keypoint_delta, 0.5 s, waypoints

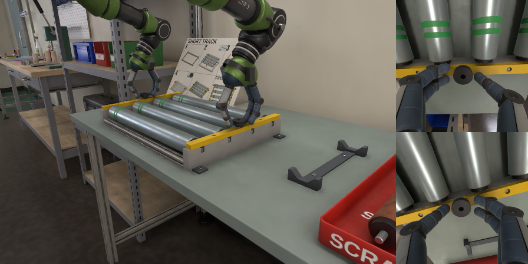R 98 209 669, 1 100 1, 87 -2 49, 42, tips 0 -30 145, 12 29 147, -12 29 147. L -204 209 1028, 0 100 2, -85 1 -53, 42, tips 0 30 145, 12 -29 146, -12 -29 146. Base. Camera 1111, -1 34 94, 100 3 0

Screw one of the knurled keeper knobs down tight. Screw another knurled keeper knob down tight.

R500498500572500465423502531t500500500i500500500m500500500 L499499501574499471426501520t500500500i500500500m500500500 B500500500
